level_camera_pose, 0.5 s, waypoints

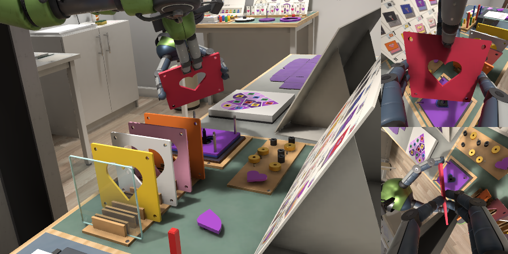R -19 184 843, 11 85 51, 26 47 -84, 0, tips 0 -9 144, 12 9 146, -12 8 146. L -15 237 883, 29 56 -77, -96 23 -19, 125, tips 0 71 145, 12 -71 146, -12 -71 146. Base. Camera 414, -3 36 93, 100 8 0
R495546461511585551526547416000t500500500i500500500m500500500 L496559471529556423404523481125t500500500i500500500m500500500 B500500500

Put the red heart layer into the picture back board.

R494543457511587547521544413001t500500499 L496563476531563429405517474110t500464505i500529506m500529506
